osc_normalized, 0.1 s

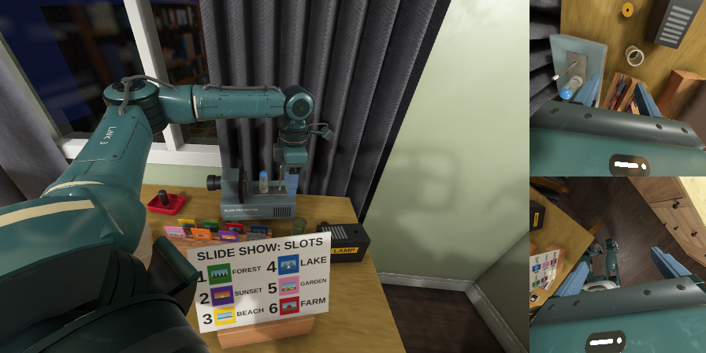R 353 -264 415, 0 0 -100, 0 -100 0, 110. L 469 295 183, 1 0 -100, -73 -69 -1, 62. Base. Head 41 34. Camera 96 58 504, 62 54 -56, 66 -75 0

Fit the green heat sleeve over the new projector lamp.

[0.000, 0.000, 0.000, 0.000, 0.000, 0.000, -1.00, -0.016, -0.076, -0.080, -0.003, 0.002, -0.004, -0.13, 0.000, 0.000, 0.000, 0.000, 0.000]
